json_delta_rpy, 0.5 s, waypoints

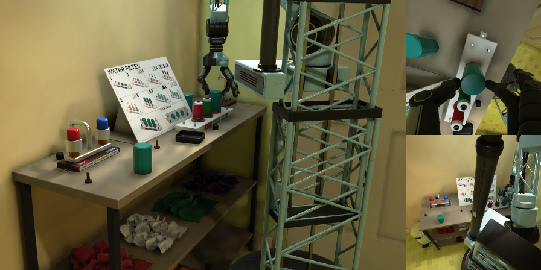R 533 194 981, -1 -2 -100, -44 -90 2, 51, tips 0 -39 175, 30 95 176, 0 36 178, -30 95 177. Camera -1373 762 1400, 92 -25 -30, -25 -97 3

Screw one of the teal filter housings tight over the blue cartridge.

{"arm": {"position": {"x": -1.0, "y": 0.7, "z": -0.3}, "rotation": {"roll": 0.0, "pitch": 0.1, "yaw": -58.5}, "grip": 0.24, "thumb": {"thumb_x": 0.0, "thumb_y": 16.3, "thumb_z": -3.9}, "index": {"index_x": 0.0, "index_y": -0.1, "index_z": 0.1}, "middle": {"middle_x": 0.0, "middle_y": -24.2, "middle_z": -6.9}, "ring": {"ring_x": 0.0, "ring_y": -0.1, "ring_z": 0.1}}}
